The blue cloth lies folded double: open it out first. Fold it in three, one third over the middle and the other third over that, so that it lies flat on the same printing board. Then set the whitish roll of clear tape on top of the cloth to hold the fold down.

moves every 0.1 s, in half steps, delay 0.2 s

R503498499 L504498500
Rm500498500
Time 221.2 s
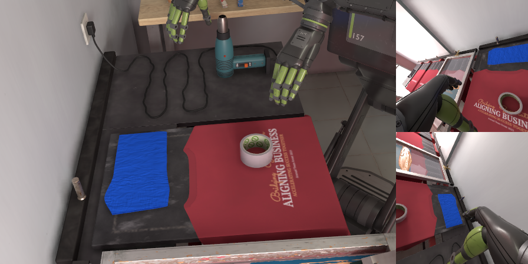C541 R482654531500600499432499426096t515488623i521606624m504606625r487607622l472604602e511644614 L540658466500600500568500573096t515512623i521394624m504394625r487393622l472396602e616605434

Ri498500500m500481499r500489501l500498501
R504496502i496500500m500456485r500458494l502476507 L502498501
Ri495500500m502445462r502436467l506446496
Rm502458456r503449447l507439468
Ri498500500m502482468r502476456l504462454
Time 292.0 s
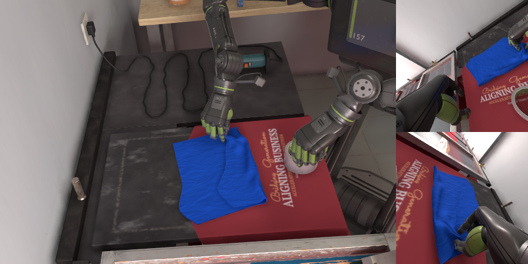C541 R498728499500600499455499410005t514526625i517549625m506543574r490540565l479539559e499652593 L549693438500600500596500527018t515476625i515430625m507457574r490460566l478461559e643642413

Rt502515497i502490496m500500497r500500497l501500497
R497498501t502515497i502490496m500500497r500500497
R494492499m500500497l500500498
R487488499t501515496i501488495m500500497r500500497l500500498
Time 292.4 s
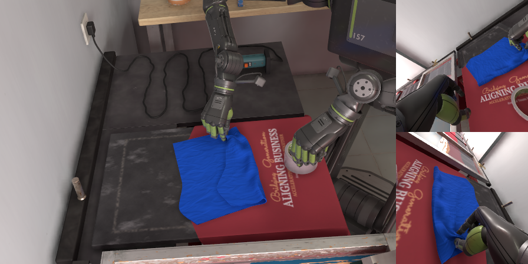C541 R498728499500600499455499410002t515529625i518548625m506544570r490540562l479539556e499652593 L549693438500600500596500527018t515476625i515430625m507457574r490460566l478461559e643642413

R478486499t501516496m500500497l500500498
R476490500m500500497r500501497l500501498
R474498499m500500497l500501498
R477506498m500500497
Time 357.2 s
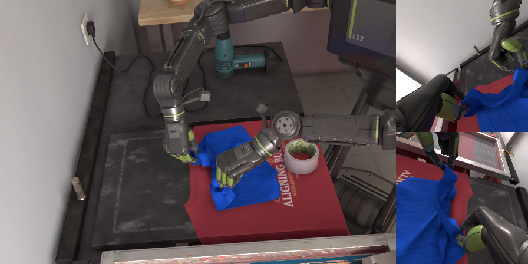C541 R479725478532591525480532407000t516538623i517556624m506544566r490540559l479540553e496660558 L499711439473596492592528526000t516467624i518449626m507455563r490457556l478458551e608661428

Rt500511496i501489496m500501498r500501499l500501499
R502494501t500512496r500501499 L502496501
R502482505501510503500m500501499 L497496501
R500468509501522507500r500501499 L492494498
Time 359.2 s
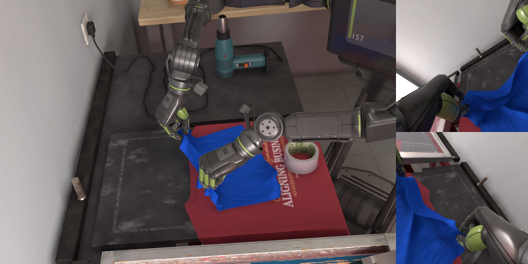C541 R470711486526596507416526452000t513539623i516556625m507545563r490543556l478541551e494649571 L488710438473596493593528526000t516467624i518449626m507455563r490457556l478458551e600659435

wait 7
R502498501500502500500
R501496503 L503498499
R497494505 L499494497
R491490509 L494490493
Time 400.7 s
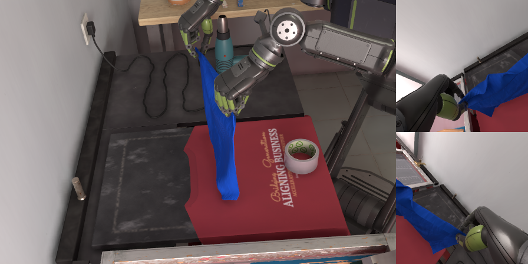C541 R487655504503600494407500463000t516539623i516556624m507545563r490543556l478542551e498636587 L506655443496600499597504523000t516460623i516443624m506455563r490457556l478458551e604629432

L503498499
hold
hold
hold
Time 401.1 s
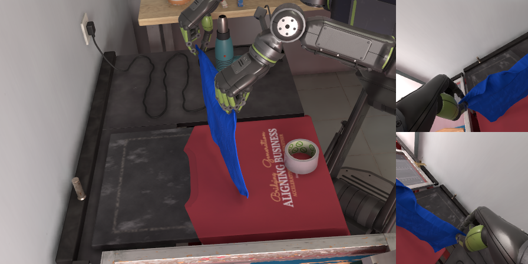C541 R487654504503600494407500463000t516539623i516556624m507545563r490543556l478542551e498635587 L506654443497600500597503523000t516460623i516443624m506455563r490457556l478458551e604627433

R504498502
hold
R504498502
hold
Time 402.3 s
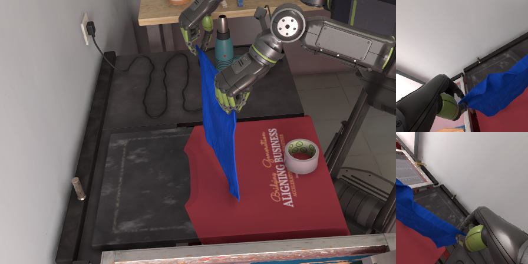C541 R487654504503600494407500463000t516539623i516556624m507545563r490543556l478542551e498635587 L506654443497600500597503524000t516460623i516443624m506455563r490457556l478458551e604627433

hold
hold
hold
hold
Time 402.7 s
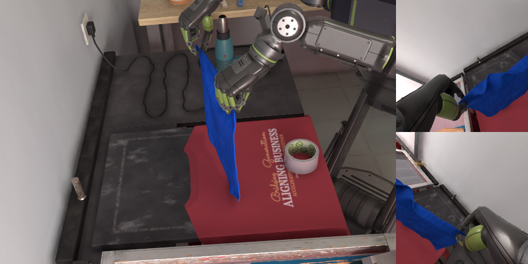C541 R487654504503600494407500463000t516539623i516556624m507545563r490543556l478542551e498635587 L506654443497600500597503523000t516460623i516443624m506455563r490457556l478458551e604627433

hold
hold
hold
hold
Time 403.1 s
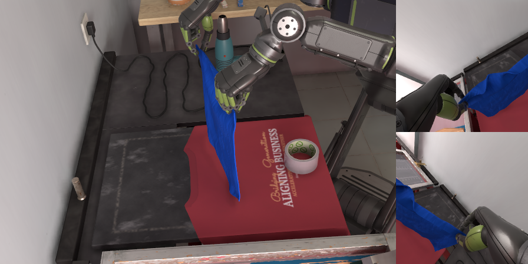C541 R487654504503600494407500463000t516539623i516556624m507545563r490543556l478542551e498635587 L506654443497600500597503523000t516460623i516443624m506455563r490457556l478458551e604627433

hold
hold
hold
hold
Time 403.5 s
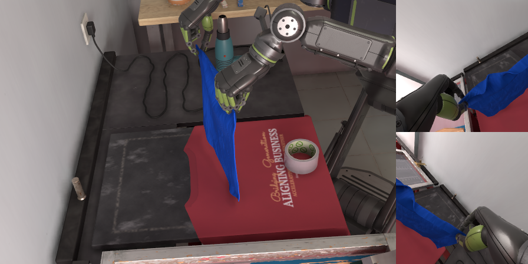C541 R487654504503600494407500463000t516539623i516556624m507545563r490543556l478542551e498635587 L506654443497600500597503523000t516460623i516443624m506455563r490457556l478458551e604627433

hold
hold
hold
hold
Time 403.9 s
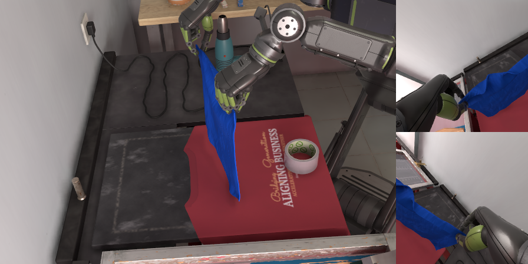C541 R487654504503600494407500463000t516539623i516556624m507545563r490543556l478542551e498635587 L506654443497600500597503523000t516460623i516443624m506455563r490457556l478458551e604627433

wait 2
R524496505501500498500 L524496505499500497500
R546496510 L546496510
R558494513501500498500 L560494514501500498500
R563494516502500496500 L564496514
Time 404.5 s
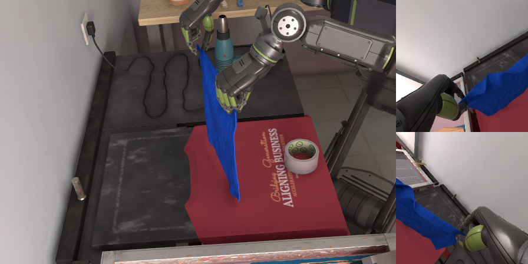C541 R490654505504600494407501463000t516539623i516556624m507545563r490543556l478542551e498635587 L509654444498600499597502523000t516461623i516444624m506455563r490457556l478458551e607627430

R564498514502500496500 L563498516502500496500
R560502514502500496500 L561502517
R553508513503500495500 L555508514501500494500
R548514511503500495500 L548514511501500494500
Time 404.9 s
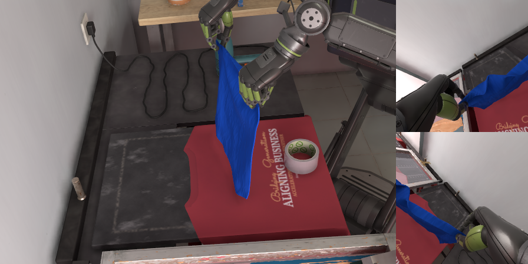C541 R503654508506600495407503463000t516539623i516556624m507545563r490543556l478542551e498634586 L522654447500600500597500524000t516461623i516444624m506455563r490457556l478458551e616627424

R534524507 L532524508502500496500
R518532504502498496500 L516534503502500496500
R496536498 L496538498
R480536495502500501500e502510514 L480534495500500500500
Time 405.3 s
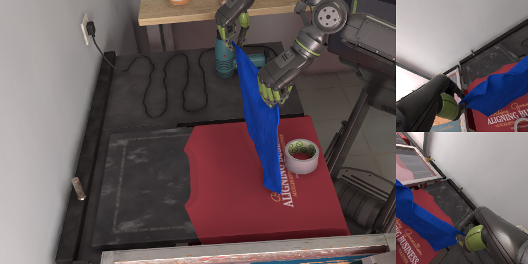C541 R512658510508600496407506463000t516539623i516556624m507545563r490543556l478542551e498635586 L531658449503600500597497524000t516461623i516444624m506455563r490457556l478458551e620629421

R470532493498500504500e504512515 L470532493499500502500
R464528492 L465530490499500506500
R462530491498500504500 L463532490499500506500
R463532490497500505500 L464534488497500505500
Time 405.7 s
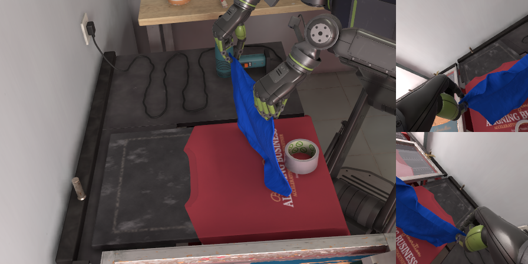C541 R507665509508600496407506463000t516539623i516556624m507545563r490543556l478542551e498637589 L527665448503600500597497524000t516461623i516444624m506455563r490457556l478458551e618632422

R460538491497500507500 L461538489497500505500
R460540491497500507500 L458540490498500508500
R460542491497502505500 L458542490498500508500
R458542490497502505500 L461542489498500508500
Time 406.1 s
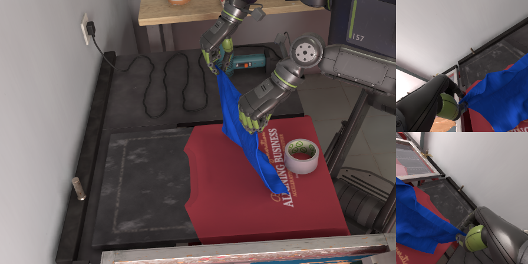C541 R498673507505600495407503462000t516539623i516556624m507545563r490543556l478542551e499641592 L517673445499600499597501524000t516461623i516444624m506455563r490457556l478458551e613637424

R458542490497500507500 L461542489498500508500
R460542491497500507500 L459542488497500507500
R460542491497500505500 L460544491496500509500
R460542491497500507500 L460542491498500510500
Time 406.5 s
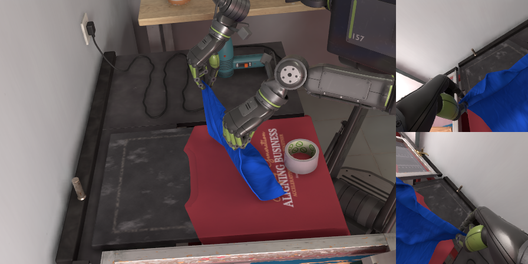C541 R488683504501600493407498463000t516539623i516556624m507545563r490543556l478542551e499645593 L507683443494600499597506524000t516460623i516444624m506455563r490457556l478458551e608643427

R460542491497500507500 L459542488498500510500
R460542491497500507500 L459542488498500510500
R458542490497500507500e498510490 L461542489498500510500
R460540491497500507500e497506488 L463542490498500510500
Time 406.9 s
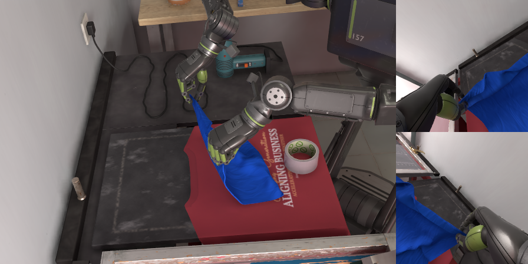C541 R476695502496600491407493463000t516539623i516556624m507545563r490543556l478542551e499649593 L496695440487599496596514523000t516460623i516443624m506455563r490457556l478458551e601651433

R467534491497500507500 L468536492497500507500
R476526495497502505500 L477526494497500505500
R488512497 L488512497
R498500499499500502500
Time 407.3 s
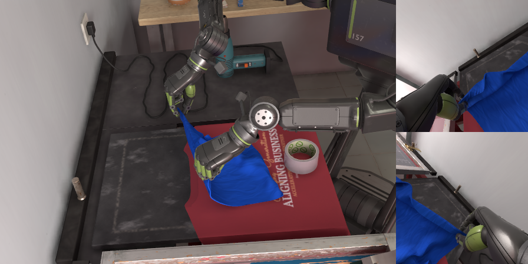C541 R468703500492599489408488463000t516539623i516556624m507545563r490543556l478542551e499650592 L488703438482598495595519523000t516460623i516443624m506455563r490457556l478458551e597656437

hold
R504496500
L503496499499500502500
hold
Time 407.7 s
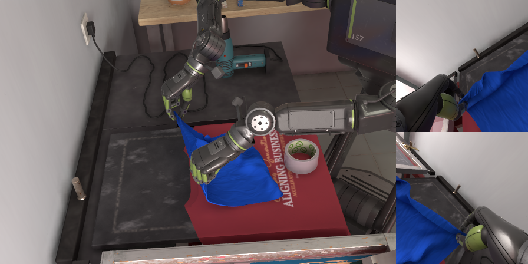C541 R466705499490599489408487464000t516539623i516556624m507545563r490543556l478542551e499651591 L486705438481598495595520523000t516460623i516443624m506455563r490457556l478458551e595657439

L504498502
hold
hold
hold
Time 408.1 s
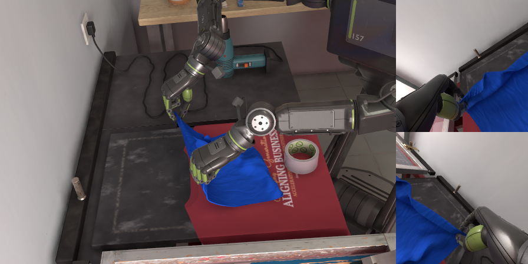C541 R466705499490599489408487464000t516539623i516556624m507545563r490543556l478542551e499651591 L486705438480598494595521523000t516460623i516443624m506455563r490457556l478458551e595657439

hold
hold
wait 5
R517480501 L517480501501500498500
R531462503501500498500 L531462503502500496500
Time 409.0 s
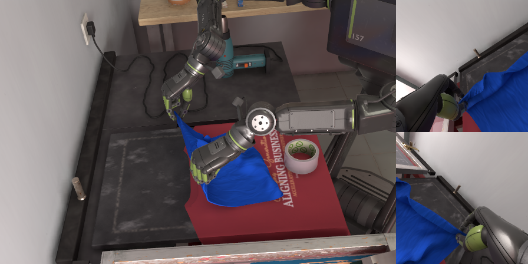C541 R466705499490599489408487464000t516539623i516556624m507545563r490543556l478542551e499651591 L486705438480598494595521523000t516460623i516443624m506455563r490457556l478458551e595657439

R543448502500500496500 L544448505503500495500
R549444503499500493500 L550444506503500493500
R551440504502500492500 L550440506503500493500e530476472
R550442506502500492500 L550440506503500493500e524474476
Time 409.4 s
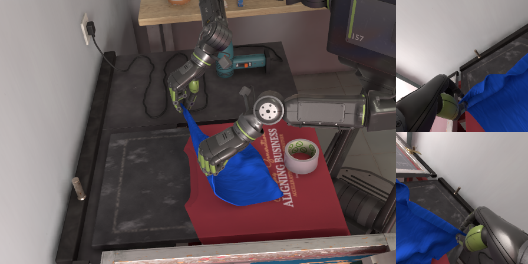C541 R475695500493599488407489464000t516539623i516556624m507545563r490543556l478542551e499649593 L494695438484599496596517523000t516460623i516443624m506455563r490457556l478458551e602651432

R548442505499498493500 L549442507502500492500
R549442507499498493500 L550444510502500492500
R550442510500500491500 L551442513503500495500
R551444513500500491500 L551442513503500493500
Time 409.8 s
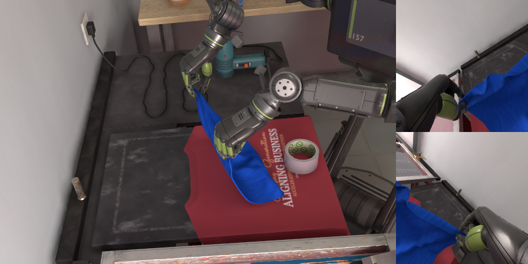C541 R485683501499599488407494463000t516539623i516556624m507545563r490543556l478542551e499645593 L505683440489599497597511524000t516460623i516443624m506455563r490457556l478458551e608645426

R551446514500500491500 L551444514503500493500
R552446515500500491500 L552446517502500492500
R552444515501498489500 L552446515502500492500
R551444514501498489500e500474500 L552444515503500493500
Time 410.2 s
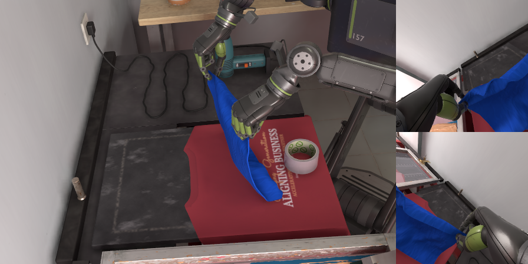C541 R495672504505599487407500463000t516539623i516556624m507545563r490543556l478542551e499643593 L515672443493600499597507524000t516460623i516443624m506455563r490457556l478458551e613639424

R552446515498500490500 L552446517503500493500
R552448517498500490500 L552448517501500494500
R550452516501500489500 L552452517501500494500
R547456513501500489500 L549458514503500495500
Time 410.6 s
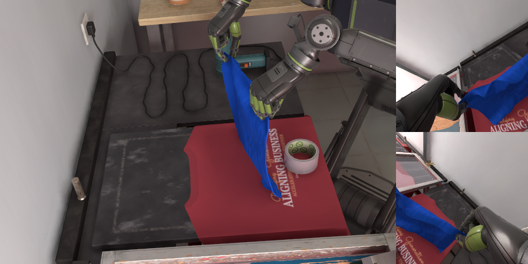C541 R508659508513598486407507463000t516539623i516556624m507545563r490543556l478542551e499636592 L528659447499600500597501524000t516460623i516444624m506455563r490457556l478458551e620630421

R538464509500498491500 L539466511
R527474508499498493500 L527474508502500496500
R515486505500500496500 L515486505
hold
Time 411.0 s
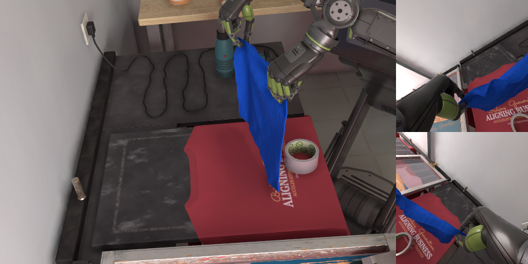C541 R516652511519597486408513462000t516539623i516556624m507545563r490543556l478542551e499633590 L536652449502600501597498524000t516461623i516444624m506455563r490457556l478458551e624626420

hold
L503498499
hold
R495508497503500503500 L495506497
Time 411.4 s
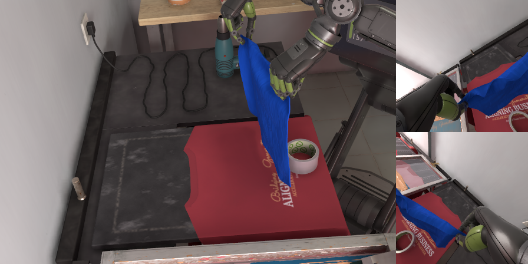C541 R517652511520597486408514462000t516539623i516556624m507545563r490543556l478542551e499633590 L536652450503600501597497524000t516461623i516444624m506455563r490457556l478458551e624626420

R480520495505500504500 L479520493498502504500
R468530492506500507500 L468530488
R463534490508500510500 L465534486498500504500
R464534488508498510500 L464534488497500505500
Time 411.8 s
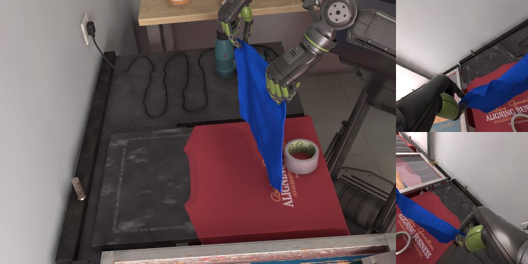C541 R512656510517598489408512463000t516539623i516556624m507545563r490543556l478542551e499635590 L532656448501600501597499523000t516461623i516444624m506455563r490457556l478458551e622628421

R465532486508498510500 L464532488497500507500
R464530488507500510500 L464530488497500507500
R462530487505500509500 L462530487499500506500
R462530487503500508500 L460532486499500506500
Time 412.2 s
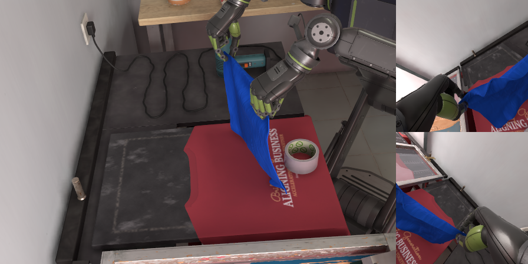C541 R503664507510599495408508462000t516539623i516556624m507545563r490543556l478542551e498637588 L523663445497600499597503523000t516460623i516444624m506455563r490457556l478458551e617633422

R462530487501500507500 L461530484497500505500
R464528488501500507500 L466528489497500505500
R469522490501500507500 L472522489499500506500
R484512492 L483514494500500504500
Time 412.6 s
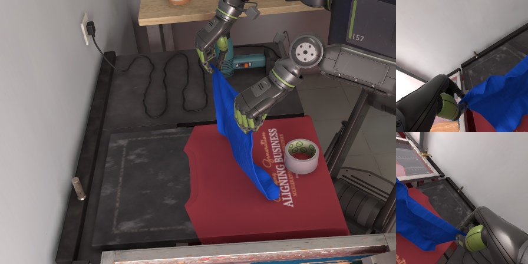C541 R493671504505600498407504463000t516539623i516556624m507545563r490543556l478542551e498640588 L513671442494600498597506523000t516460623i516444624m506455563r490457556l478458551e612637424

hold
R503498499499502502500 L502498501499500502500
hold
hold
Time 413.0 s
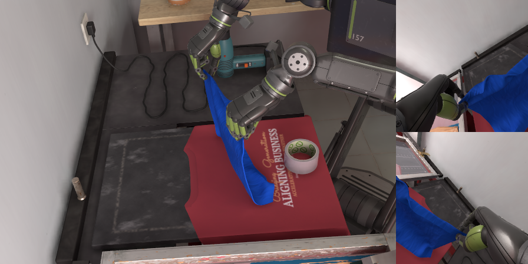C541 R491673503503600498407502463000t516539623i516556624m507545563r490543556l478542551e497641588 L510673441492600498597508523000t516460623i516444624m506455563r490457556l478458551e611639425

R490510498498500504500 L491510496498500504500
R475524493499500506500 L476524491498500508500
R465532490499500506500 L466532489498500508500
R462534487498500508500e500504500 L464534488498500510500
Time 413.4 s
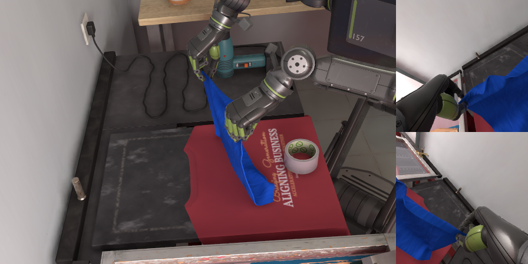C541 R489675503501600497407500463000t516539623i516556624m507545563r490543556l478542551e497642588 L509675441490599497597510523000t516460623i516444624m506455563r490457556l478458551e611640425

R461534489498500508500e499506502 L464536488497500512500
R464532488497500507500 L464534488497500512500
R466534489497500507500 L464536488498500510500
R464534488497500507500 L464536488498500510500
